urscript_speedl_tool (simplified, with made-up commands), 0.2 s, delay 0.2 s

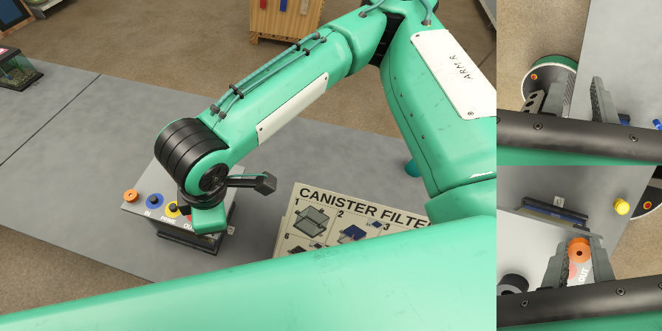R -62 432 165, 1 100 0, 17 0 -98, 25. L -558 319 172, 0 100 -1, 30 1 95, 28. Base. Camera 636, 0 83 56, 100 0 0

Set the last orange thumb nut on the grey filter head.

right: speedl(in_tool([0.004, 0.001, 0.012, 0.00, 0.00, 0.00]), a=5)
right: rq_move(211)
left: speedl(in_tool([0.000, 0.000, 0.000, 0.00, 0.00, 0.00]), a=5)
left: rq_move(190)
set_base([0.000, 0.000, 0.00])
